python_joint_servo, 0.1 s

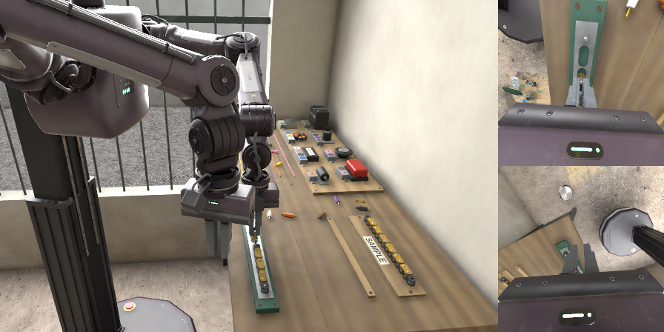R joints -35 124 24 116 -63 17 52, 424 -340 192, 0 0 -100, -100 9 0, 10. L joints 87 -1 -112 78 -64 1 94, 453 -73 45, 2 -6 -100, 97 26 0, 4. Torso joints 808. Base. Camera 538 -833 596, -12 89 -44, 99 14 2
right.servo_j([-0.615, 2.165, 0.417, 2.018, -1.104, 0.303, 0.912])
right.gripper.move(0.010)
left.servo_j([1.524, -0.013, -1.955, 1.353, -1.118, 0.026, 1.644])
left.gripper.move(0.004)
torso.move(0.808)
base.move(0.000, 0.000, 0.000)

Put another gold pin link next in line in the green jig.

right.servo_j([-0.614, 2.164, 0.416, 2.017, -1.105, 0.302, 0.910])
left.servo_j([1.502, 0.035, -1.955, 1.389, -1.058, -0.008, 1.627])
left.gripper.move(0.000)
